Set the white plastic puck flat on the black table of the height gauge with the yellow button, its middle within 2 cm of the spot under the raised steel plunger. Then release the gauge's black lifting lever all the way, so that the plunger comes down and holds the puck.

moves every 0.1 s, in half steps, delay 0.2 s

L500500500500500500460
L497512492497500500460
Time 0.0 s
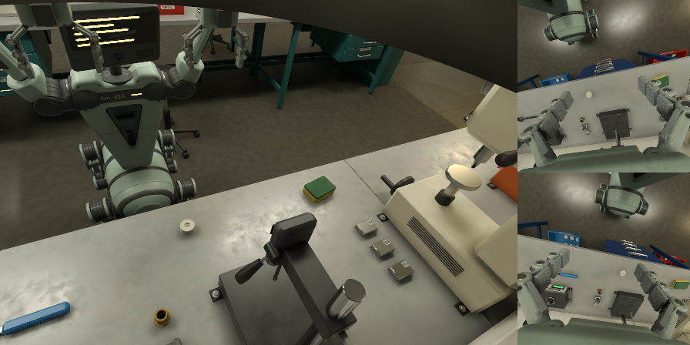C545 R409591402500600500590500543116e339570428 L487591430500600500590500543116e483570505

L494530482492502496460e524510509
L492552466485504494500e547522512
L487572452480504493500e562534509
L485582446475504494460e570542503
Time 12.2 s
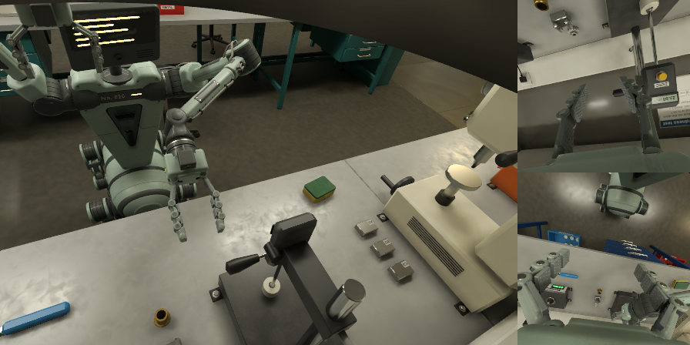C545 R409591402500600500590500543116e339570428 L491626334535531412593500537062e504598465

hold
hold
hold
hold
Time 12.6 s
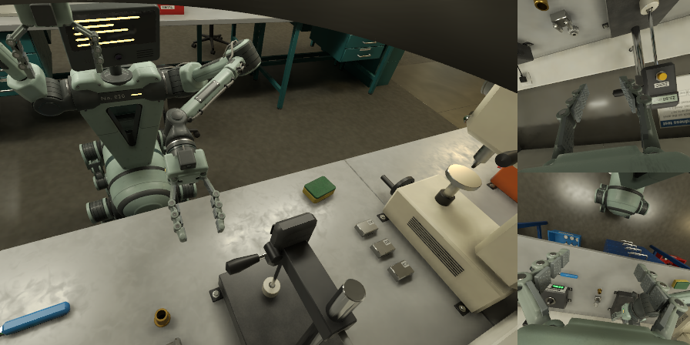C545 R409591402500600500590500543116e339570428 L491626334535531412593500537062e504598465

done
